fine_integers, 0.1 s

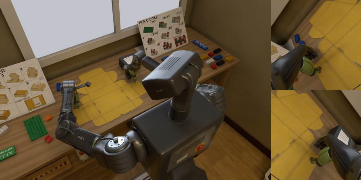R 637 -195 44, -24 -3 -97, 96 17 -24, 45, tips 15 18 125, 21 77 125, 4 78 125, -12 77 122, -28 79 109. L 637 201 42, -24 5 -97, -96 17 24, 39, tips 15 -20 124, 21 -74 125, 4 -74 125, -12 -75 122, -28 -77 109. Base. Camera -264 360 1082, 57 -37 -73, -55 -84 0
63662,-19464,4422,-19112,-22704,2657,4479,1510,1757,12459,2084,7691,12549,427,7780,12508,-1219,7728,12162,-2783,7933,10896,63681,20051,4170,19106,-22852,-2890,3938,1455,-1980,12428,2094,-7414,12493,411,-7422,12491,-1241,-7481,12175,-2769,-7721,10920,0,0,0

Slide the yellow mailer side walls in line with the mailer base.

63792,-19456,3687,-19122,-22716,2661,3360,1610,2756,12259,2084,7091,12449,426,7412,12532,-1221,7470,12159,-2783,7711,10887,63671,20080,3430,19109,-22860,-2897,3968,1465,-1950,12433,2091,-7430,12496,409,-7460,12494,-1244,-7471,12176,-2751,-7804,10921,0,1,2
